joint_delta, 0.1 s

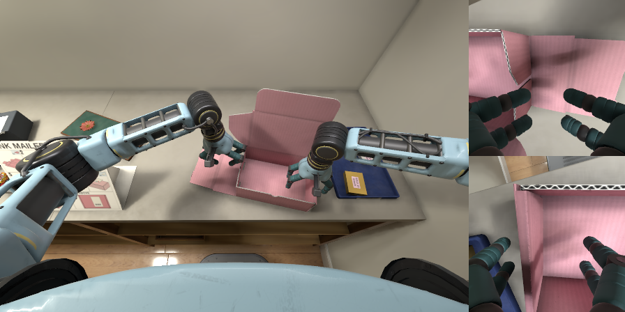R joints 76 61 -102 122 69 -78 -13, 369 -233 47, -2 -8 -100, 20 98 -9, 93, tips 19 -54 131, 19 55 131, -19 54 131, -19 -54 131. L joints 58 27 -73 99 -111 86 144, 434 26 79, -4 -19 -98, 21 96 -20, 34, tips 19 25 110, 19 -25 109, -19 -25 109, -19 25 109. Torso joints 771. Base. Head 0 58. Camera 123 -1 606, 53 0 -85, 0 -100 0

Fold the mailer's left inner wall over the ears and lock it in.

R497498499496497503499499t500500500i500499500m500500500r500500500 L460589540472573439331499t500500500i500500500m500500500r500501500 B500500500
